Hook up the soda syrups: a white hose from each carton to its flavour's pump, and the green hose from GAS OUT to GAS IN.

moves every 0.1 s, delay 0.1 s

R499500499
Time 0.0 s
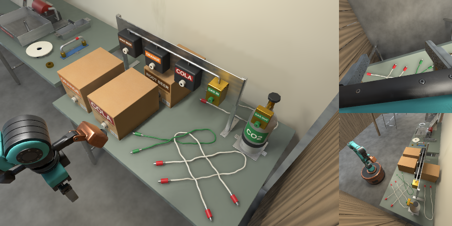C551 R427668319500600500430500571110

B504498500
B515494500
R500501500 B530488500
B543483500
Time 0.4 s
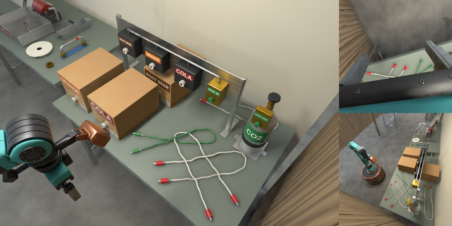C551 R433668321500600500430500571110

B552480500
B556478501
B555479501
B548481500
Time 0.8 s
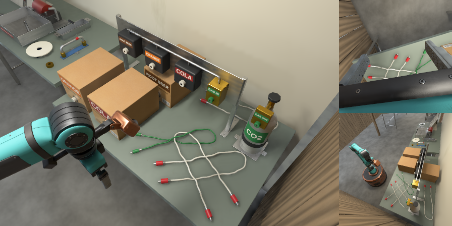C551 R454669331500600500430500571110

R498500499 B538485500
B525490500
hold
hold
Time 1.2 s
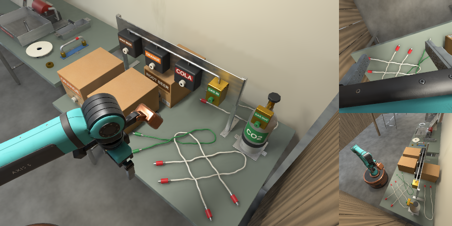C551 R466669335500600500430500571110

hold
hold
R503509510503501501460
R506517522506503503460
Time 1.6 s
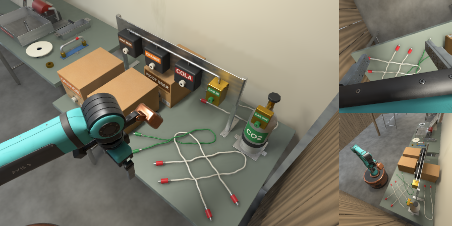C551 R465669336500600500430499571098

R512529536510504505460
R516536546512506506460
R517540551514506506460
R518543555515507507460
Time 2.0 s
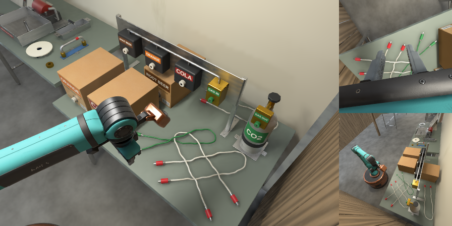C551 R470679349494599513434487574024

R518543556516507507476
R519543556516507507500
R519542556516507507500
R519542556515507507500
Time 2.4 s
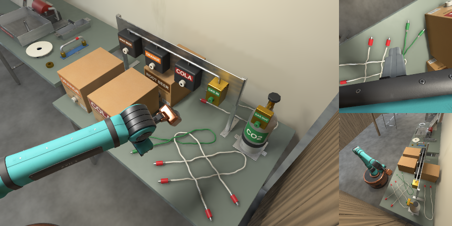C551 R476693368488595530442469575000

R519542556515507507500
R519542556516507507500
R519542556516507507500
R520542556516508507500
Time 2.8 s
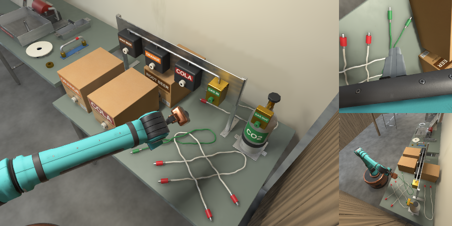C551 R483707387483587547451451573000

R520542556516508507500
R520541555516508507500
R520541555516507506500
R520541555516507506500
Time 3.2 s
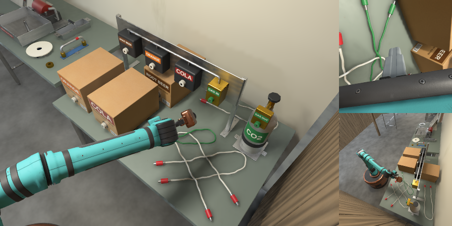C551 R490721405481576562462436566000

R520541555516507507500
R520541555515507507500
R520540556515507507500
R518538557513506506500
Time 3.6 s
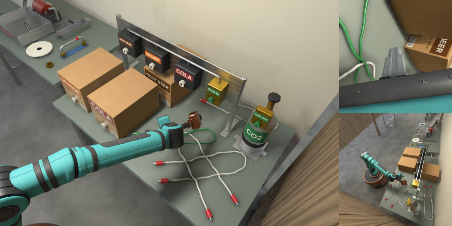C551 R497734424480563575472423557000

R514534559511505504500
R510530561508504503500
R506526564
R502523563
